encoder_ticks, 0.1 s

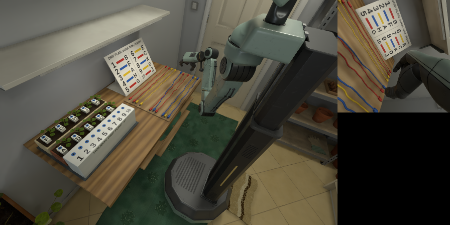R joints 61 15 130 32 -97 -56, 426 -397 973, 21 -44 -87, 98 11 19, 39, tips 20 16 149, 20 94 150, 8 53 89, -13 48 80. Torso joints 571. Base. Camera 73 675 1613, 27 -64 -72, -88 -47 9
2747,2220,3523,2414,945,1408,39,20,16,149,20,94,150,8,53,89,-13,48,80,571,0,0,2048

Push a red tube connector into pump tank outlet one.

2744,2218,3501,2391,975,1386,33,20,20,149,20,89,150,8,52,89,-14,49,80,571,0,0,2048
